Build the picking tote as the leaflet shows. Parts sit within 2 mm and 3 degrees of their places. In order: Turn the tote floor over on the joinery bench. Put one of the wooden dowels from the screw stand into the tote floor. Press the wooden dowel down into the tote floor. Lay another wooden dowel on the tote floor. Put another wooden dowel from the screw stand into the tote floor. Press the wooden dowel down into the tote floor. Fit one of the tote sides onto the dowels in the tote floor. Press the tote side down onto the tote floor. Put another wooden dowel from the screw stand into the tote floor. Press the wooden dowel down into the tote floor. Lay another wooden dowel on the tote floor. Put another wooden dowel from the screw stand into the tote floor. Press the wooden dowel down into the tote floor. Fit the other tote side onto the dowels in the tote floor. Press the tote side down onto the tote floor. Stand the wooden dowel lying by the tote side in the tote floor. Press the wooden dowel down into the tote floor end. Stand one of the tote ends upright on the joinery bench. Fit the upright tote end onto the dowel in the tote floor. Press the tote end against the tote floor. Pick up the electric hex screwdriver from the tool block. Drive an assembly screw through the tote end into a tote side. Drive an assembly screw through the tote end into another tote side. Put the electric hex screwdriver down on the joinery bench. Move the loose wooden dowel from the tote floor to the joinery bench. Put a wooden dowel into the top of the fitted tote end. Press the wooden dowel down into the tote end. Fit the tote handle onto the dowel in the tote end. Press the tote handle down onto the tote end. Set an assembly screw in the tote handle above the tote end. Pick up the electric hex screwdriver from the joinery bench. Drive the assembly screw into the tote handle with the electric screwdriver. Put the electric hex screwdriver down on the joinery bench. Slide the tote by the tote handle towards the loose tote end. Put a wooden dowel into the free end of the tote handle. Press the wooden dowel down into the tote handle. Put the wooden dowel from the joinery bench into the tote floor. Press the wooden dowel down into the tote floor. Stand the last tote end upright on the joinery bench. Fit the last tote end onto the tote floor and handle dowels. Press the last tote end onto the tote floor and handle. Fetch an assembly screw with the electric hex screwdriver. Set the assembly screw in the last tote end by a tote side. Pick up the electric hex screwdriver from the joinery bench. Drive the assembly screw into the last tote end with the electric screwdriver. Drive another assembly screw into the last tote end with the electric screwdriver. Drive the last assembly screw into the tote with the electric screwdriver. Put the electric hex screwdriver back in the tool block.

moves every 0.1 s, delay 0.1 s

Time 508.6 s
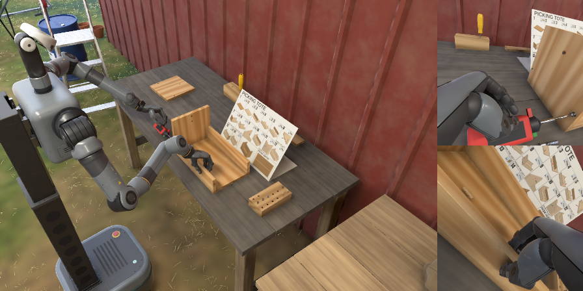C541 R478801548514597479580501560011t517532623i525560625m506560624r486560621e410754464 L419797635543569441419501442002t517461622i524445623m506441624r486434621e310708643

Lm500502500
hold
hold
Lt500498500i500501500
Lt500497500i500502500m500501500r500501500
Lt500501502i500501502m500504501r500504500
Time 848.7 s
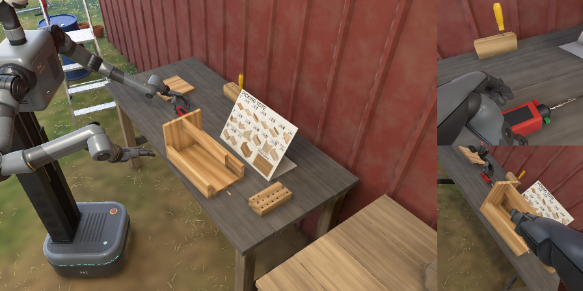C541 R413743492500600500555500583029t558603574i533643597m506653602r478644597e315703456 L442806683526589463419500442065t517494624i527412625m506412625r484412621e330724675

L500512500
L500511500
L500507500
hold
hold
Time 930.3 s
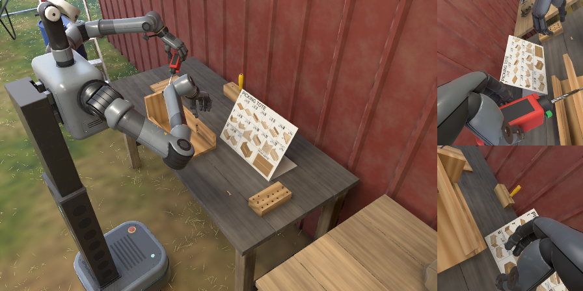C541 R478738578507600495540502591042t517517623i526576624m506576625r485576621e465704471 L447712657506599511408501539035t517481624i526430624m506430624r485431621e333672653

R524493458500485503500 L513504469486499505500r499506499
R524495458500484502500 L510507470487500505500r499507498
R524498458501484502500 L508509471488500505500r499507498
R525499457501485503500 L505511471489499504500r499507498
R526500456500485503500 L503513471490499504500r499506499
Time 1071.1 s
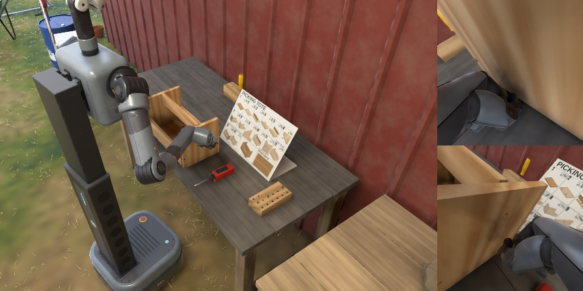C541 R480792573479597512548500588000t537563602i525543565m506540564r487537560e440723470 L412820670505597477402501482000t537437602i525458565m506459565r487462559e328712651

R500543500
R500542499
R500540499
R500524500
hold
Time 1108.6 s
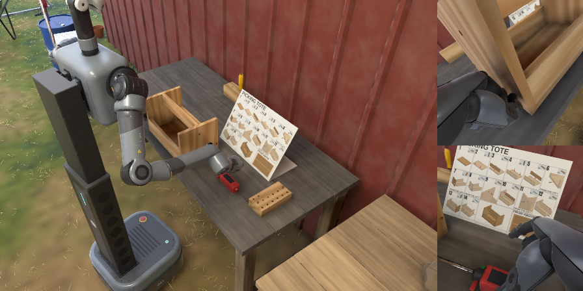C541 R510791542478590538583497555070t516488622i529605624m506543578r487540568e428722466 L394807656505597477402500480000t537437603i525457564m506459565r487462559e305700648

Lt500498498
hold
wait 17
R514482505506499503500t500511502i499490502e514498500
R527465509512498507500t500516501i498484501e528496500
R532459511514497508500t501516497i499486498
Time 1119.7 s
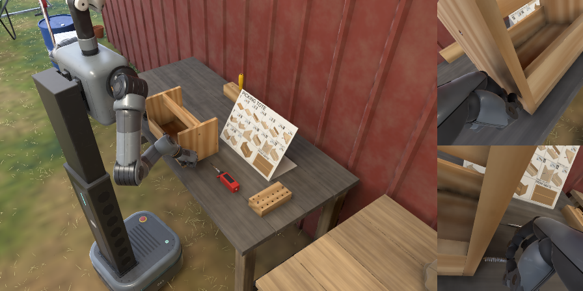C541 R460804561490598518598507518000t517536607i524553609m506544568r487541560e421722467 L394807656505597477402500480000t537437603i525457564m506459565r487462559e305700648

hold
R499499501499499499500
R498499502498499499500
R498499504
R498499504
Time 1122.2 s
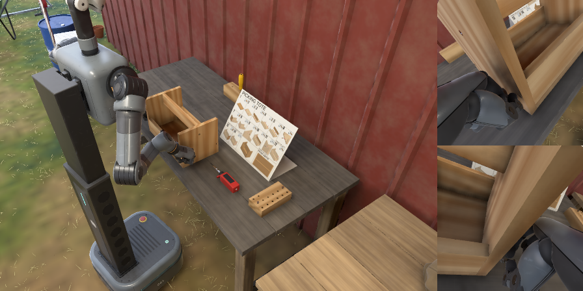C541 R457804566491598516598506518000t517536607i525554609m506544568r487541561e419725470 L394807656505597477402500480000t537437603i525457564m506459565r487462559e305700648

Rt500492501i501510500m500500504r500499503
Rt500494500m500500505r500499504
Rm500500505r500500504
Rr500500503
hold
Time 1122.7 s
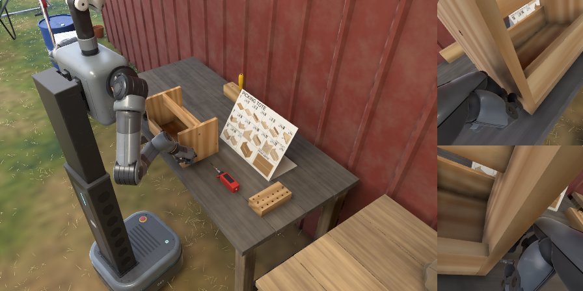C541 R457804566491598516598506518009t517529607i526564609m506544574r487540565e419725470 L394807656505597477402500480000t537437603i525457564m506459565r487462559e305700648

Rm500500501
R500498500
R502492498
R503486496t500497500i500503500
R505484494500499500500t501492500i501508500
R510484492501498500500t500491501i501509500e509490488
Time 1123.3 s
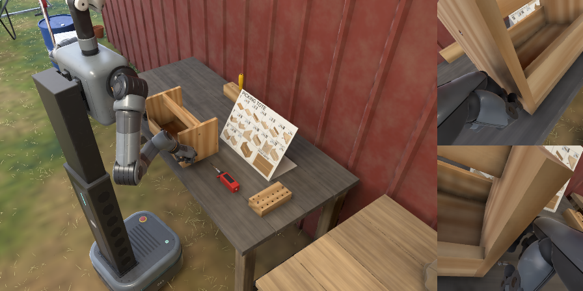C541 R458801565491598516598506518010t517528607i526565609m506544575r487540566e419724469 L394807656505597477402500480000t537437603i525457564m506459565r487462559e305700648

R520487489503496500500t500493500e517486483
R530490485505493501500t500497500e523480480
R537490483506492501500e528475479
R539490482507491501500
R539491481507491501500
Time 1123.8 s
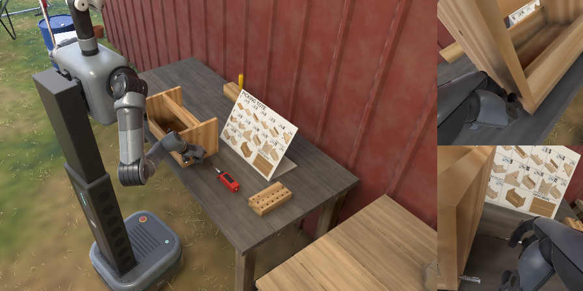C541 R472793558488597523595505530024t517519608i526574609m506544575r487540566e432712458 L394807656505597477402500480000t537437603i525457564m506459565r487462559e305700648

R539491481506491501500
R540491482506491501500
R540491482507491501500
R540491481507491501500
R539491481507492501500
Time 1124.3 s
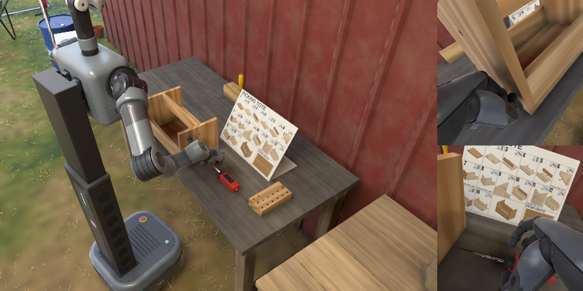C541 R492789549481593531589503545024t517519608i526574609m506544575r487540566e445699453 L394807656505597477402500480000t537437603i525457564m506459565r487462559e305700648

R539491482507492501500
R537491484506492501500
R523494490503494501500
R508498497501498500500
hold
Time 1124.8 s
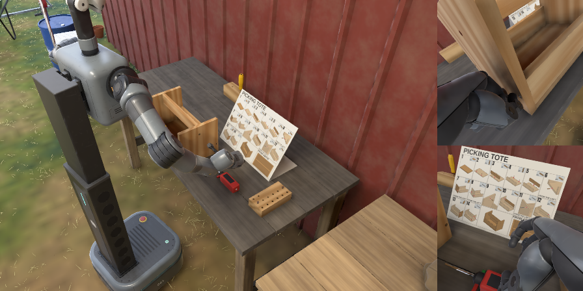C541 R510784540474589538582499558024t517519608i526574609m506544575r487540566e460686456 L394807656505597477402500480000t537437603i525457564m506459565r487462559e305700648

hold
hold
hold
R500501500t500499501i500501502m500500501
Rt500495507i500508509m500501511r500499505
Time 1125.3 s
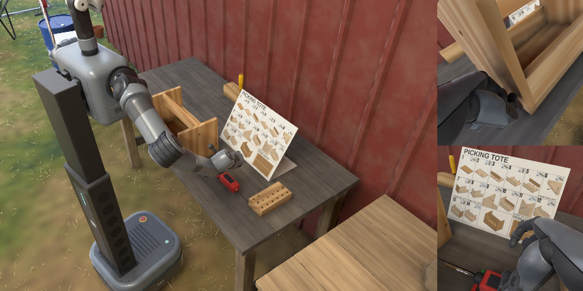C541 R511784540474589538582499558024t517519608i526574609m506544575r487540566e460686455 L394807656505597477402500480000t537437603i525457564m506459565r487462559e305700648

Rt500485514i501519515m500514533r500501525
Rt500474513i502525512m500544546r499528549
Rt500476507i502519505m500557536r496555548
Rm500543515r495563526
Rt500493499i500505499m500524501r497537505
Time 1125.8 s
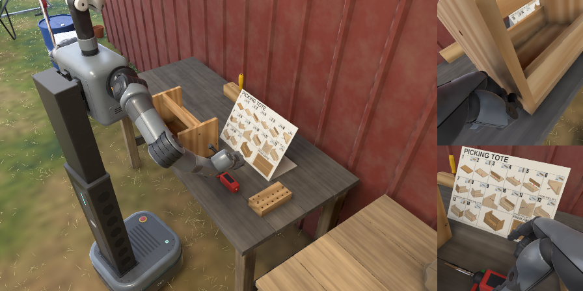C541 R510784540474589538582499558081t517494623i529602625m506582624r486564617e460686455 L394807656505597477402500480000t537437603i525457564m506459565r487462559e305700648

Rm500511499r498517498
Rr499507499
R500504500t500507502i499495501m500493500r500496499
R500511500t500513502i499489501m500489500r501489499
R500516500t500517501i499490500m500489500
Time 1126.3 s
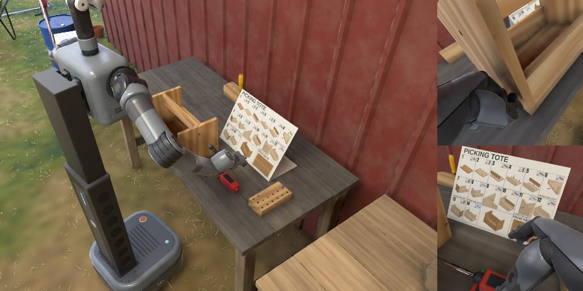C541 R510785540474589538582499558096t517489622i529603625m506605625r482604621e460687456 L394807656505597477402500480000t537437603i525457564m506459565r487462559e305700648

R500518500i499493499m500489500r501490500
R500518499t500502500i500499499m500495500r501494500
R500518500t500501500i500497500m500495500r500495500
R500514500t500503500i500501500m500500499
Rt500508500i500498500m500499500
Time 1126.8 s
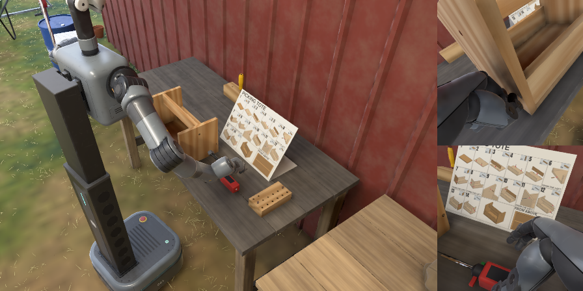C541 R510795540474589538582499558071t517503624i528591625m506590625r484589621e459695458 L394807656505597477402500480000t537437603i525457564m506459565r487462559e305700648

R500501500t500499500i500501500
Rt500502500i500497500m500497500
Rt500497500m500498500
R500506499m500499500
R500516499499500500500
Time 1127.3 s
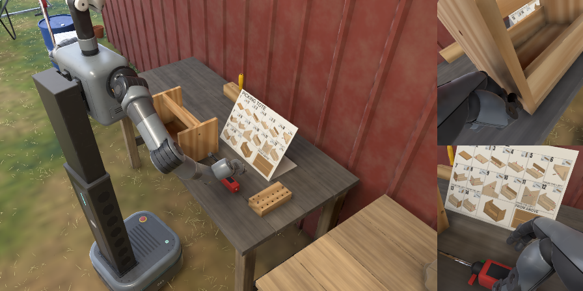C541 R510796541474589538582499558065t517507624i527589625m506588625r484588621e459696459 L394807656505597477402500480000t537437603i525457564m506459565r487462559e305700648

R499522499
R499522500
R499519500499500500500
R500515500
R500513500
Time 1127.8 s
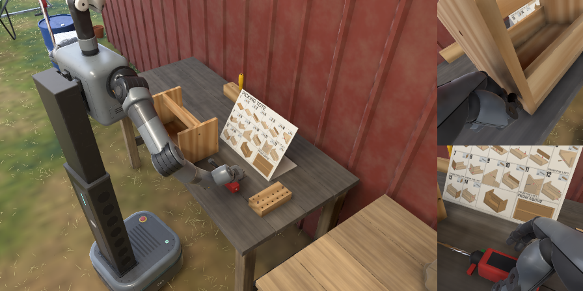C541 R510807540474589537582500558066t517506624i527588625m506588625r484588621e458704462 L394807656505597477402500480000t537437603i525457564m506459565r487462559e305700648

R500512500
R500509500
R500504500
hold
hold
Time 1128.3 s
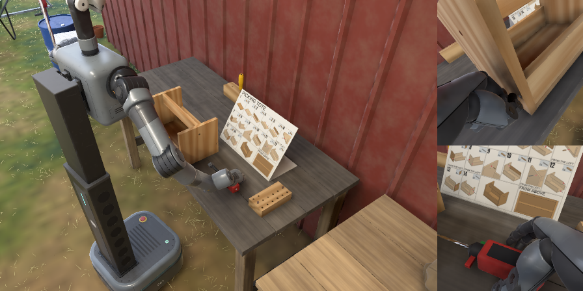C541 R510812540474589537582500558066t517506624i527588625m506588625r484588621e458708465 L394807656505597477402500480000t537437603i525457564m506459565r487462559e305700648

Rt500501500i500499500m500497500r500497500
Rt500503500i500496500m500495500r501495500
Rm500495500r500495500
Rt500504500i500496500m500495500r500495500
Rt500503500i500496500m500495500r500495500
Rt500504500i500496500m500495500r500495500
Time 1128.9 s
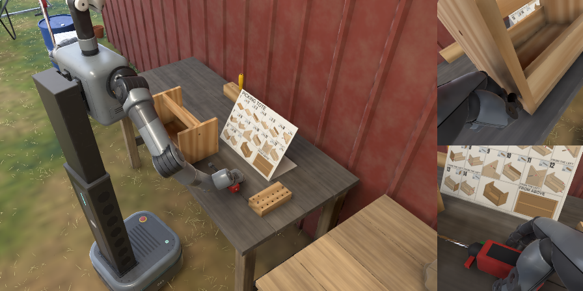C541 R510812540474589536582500558057t517509624i527584625m506582625r484582621e458708465 L394807656505597477402500480000t537437603i525457564m506459565r487462559e305700648

Ri500496500m500495500r500495500
Rt500504500i500495500m500495500r500495500
Rt500504500i500495500m500495500r500495500
Rt500504500i499494500m500495500r500495500
Rt500504500i499494500m500500499r500501500
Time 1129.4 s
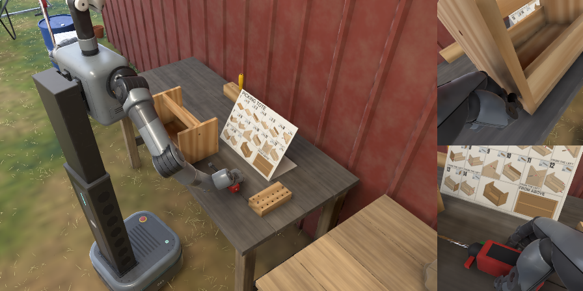C541 R510812540474589537582500558045t517514624i526576625m506575625r485574621e458708465 L394807656505597477402500480000t537437603i525457564m506459565r487462559e305700648

Rt500505500i499494500m500501500r500502500
Rt500505500i500498500m500502500
Rt500510498i499493498m500496499r500499500
Rt503531491i498481494m500490497r500496499
Rt506548479i498470489m500484495r501493499
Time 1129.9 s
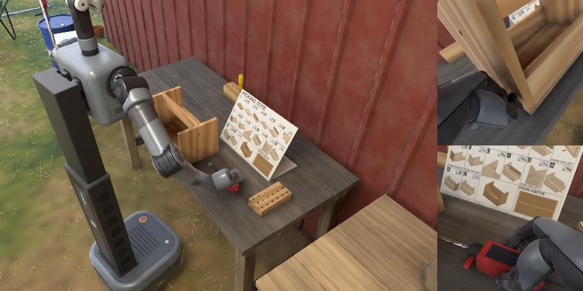C541 R510812540474589536582500558038t517519624i526573625m506574624r485575621e458708465 L394807656505597477402500480000t537437603i525457564m506459565r487462559e305700648

Rt507552475i497467487m500483495r501493499
Rt508552474i497466486m500482494
Rr501493499
Ri497465486r501492498
hold
hold
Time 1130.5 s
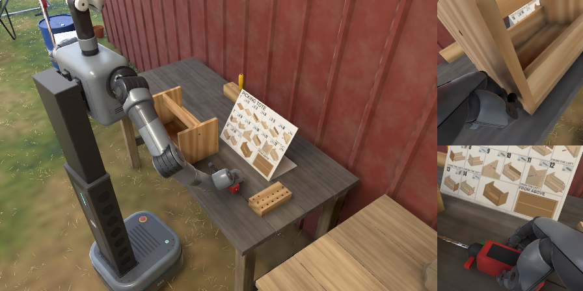C541 R510812540474589536582500558035t516521623i526572625m506573624r485573621e458708465 L394807656505597477402500480000t537437603i525457564m506459565r487462559e305700648

R499499500
R499493500
R500486500
R500477500
R500469500
R500461500
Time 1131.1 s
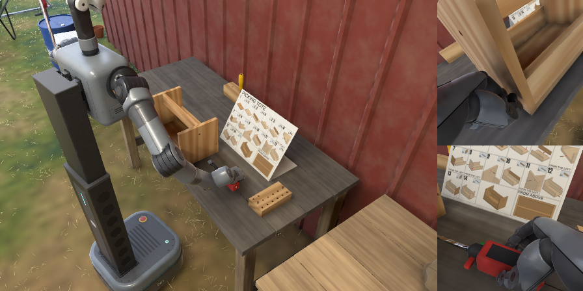C541 R510807540474590536582500558035t516521624i526572625m506572624r485573620e458703462 L394807656505597477402500480000t537437603i525457564m506459565r487462559e305700648

R499460501
R499474501
R500490500
R500498500
R500500500
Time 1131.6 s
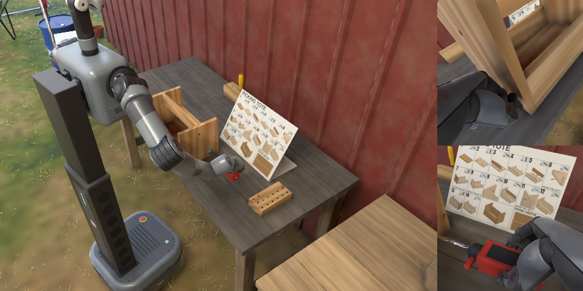C541 R510792540474590536582500558035t516521624i526572625m506572624r485573620e460692457 L394807656505597477402500480000t537437603i525457564m506459565r487462559e305700648

hold
hold
R487503492
R474507484
R469509480
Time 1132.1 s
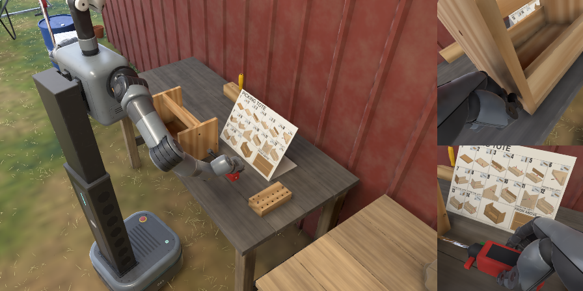C541 R508793539474589536582500558035t516521624i526572625m506572624r485573620e458692456 L394807656505597477402500480000t537437603i525457564m506459565r487462559e305700648

R469508481499500499500
R469509481
R470509483
R473508485500500500500t509552473
R477506490
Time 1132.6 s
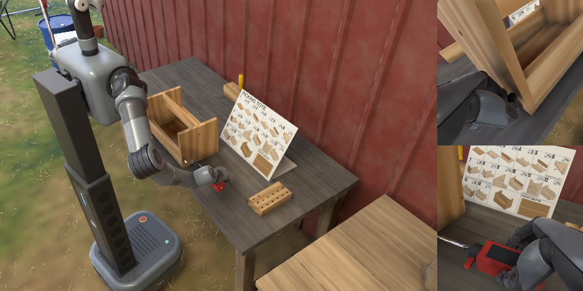C541 R491798528475590535582500557035t516521624i526572625m506572624r485573620e441694450 L394807656505597477402500480000t537437603i525457564m506459565r487462559e305700648

R482505499
R488503507
R495501507
hold
hold
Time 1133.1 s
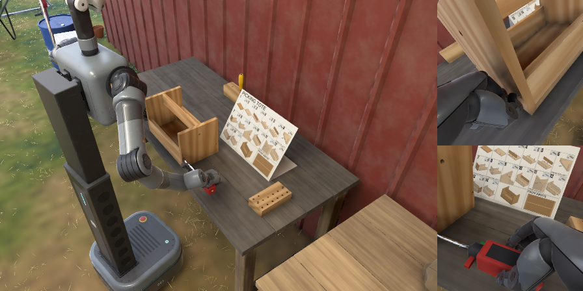C541 R483800528475590535582500557035t517521624i526572625m506572624r485572620e434697449 L394807656505597477402500480000t537437603i525457564m506459565r487462559e305700648

hold
R497500501 L502500499500501500500
R495501503 L504500499500502500500
R495501505 L503500499
R497500504
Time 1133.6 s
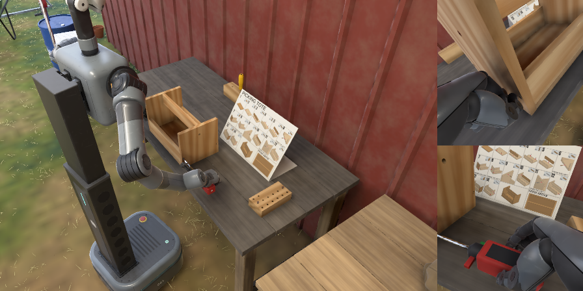C541 R482801529475590535582500557035t517521624i526572625m506572624r485572620e433697449 L394807656504597477402500482000t537437603i525457564m506459565r487462559e306700648

Lt500497498
R500499500 Lt500496498
hold
Lt500496497
Lt500495497
hold
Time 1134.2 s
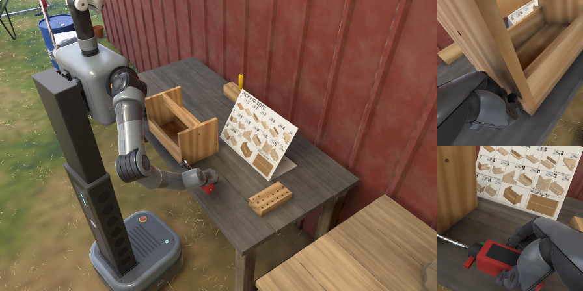C541 R481801530475590535582500557035t517521624i526572625m506572624r485572620e433698450 L395807656504597477402500482000t537437603i525457564m506459565r487462559e306700649

R501499500 Lt499495496
hold
R500499500 Lt499495496
R499499501 Lt500494496
R499499502 Lt500494495
R499499502
R499499502
hold
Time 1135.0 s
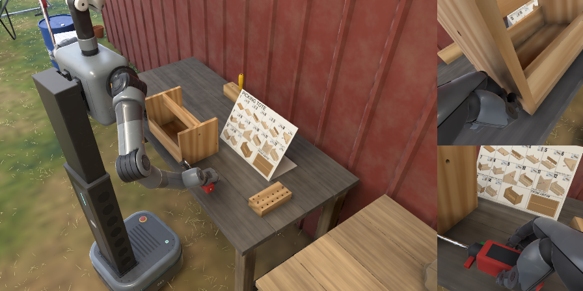C541 R481801531475590535582500557035t517521624i526572625m506572624r485572620e432698450 L395807656504597477402500482000t537436602i525457564m506459565r487462559e306700649

hold
Lt499494495
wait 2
R499499500
R499499501 Lt500494495
R499498501
hold
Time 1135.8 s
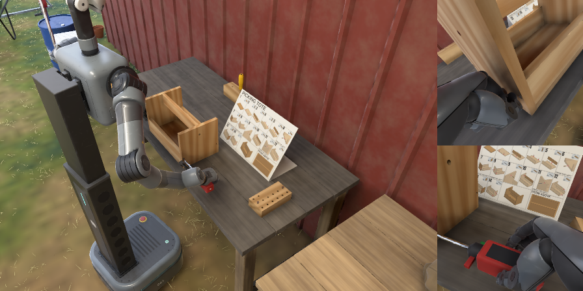C541 R481801531475590535582500557035t517521624i526572625m506572624r485572620e432698450 L395807656504597477402500482000t537436602i525457564m506459565r487462559e306700648

R499498501
R499497501 Lt500494494i500500499
R499498501500500500500 Li500500499
Li500501500
R500499501 Lt499494495i500501500
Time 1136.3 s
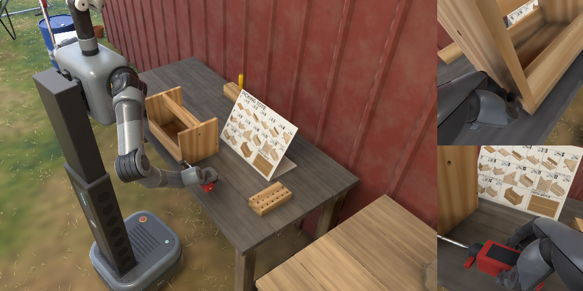C541 R480800531476590535582500557035t517521624i526572625m506572624r485572620e432698449 L395807656504597477402500482000t537435601i525457564m506459565r487462559e306700648

Lt499494496i500501500
hold
R498499502 Li500500501
R497499504 Li500500501
R497499505 Li500500499
R496498506 Lt500495496i500500499
R496498506
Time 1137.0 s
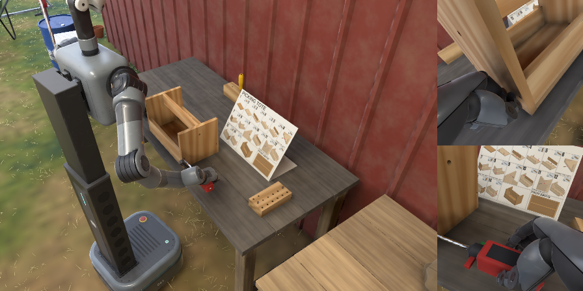C541 R480800531476591535582500557035t516521623i526572625m506572624r485572620e432698450 L395807656504597477402500482000t537435601i525456564m506459565r487462559e306700649

Li500501500
R496499505
Rt511553473i497466487r500493499 Lt500495497
hold
R496498505 Lt500496497
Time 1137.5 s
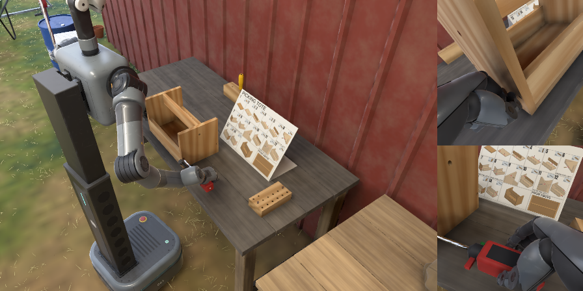C541 R480800532476591535582500557035t516520624i526571625m506572624r485573620e431699450 L395807657504597477402500482000t537435601i525456564m506459565r487462559e306700649

hold
hold
R496499506
Lt501496497
hold
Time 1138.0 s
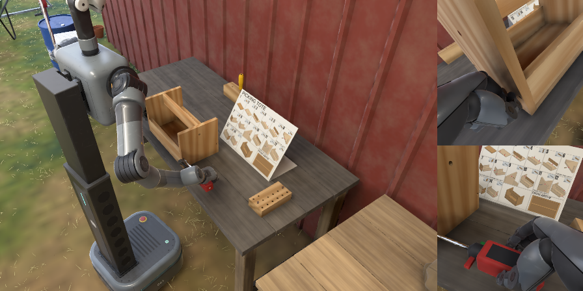C541 R480800532476591535582500557035t516520624i526571625m506572624r485572621e431699450 L395807657504597477402500482000t537435601i525456564m506459565r487462559e306700649

hold
Li500500501
R496499505
R496499505
R496498505 Lt500497498
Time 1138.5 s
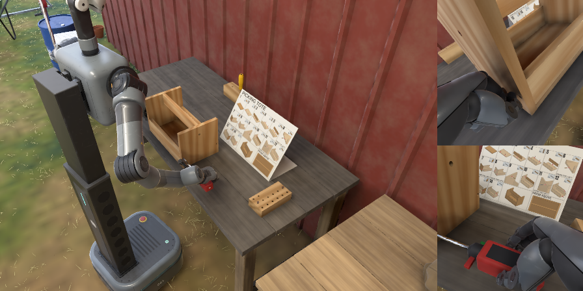C541 R480800533476591535582499557035t516520624i526571625m506572624r485572621e431699450 L395807657504597477402500481000t537435601i525455564m506459565r487462559e306700649

R496498505
hold
hold
R497499504
R497499504
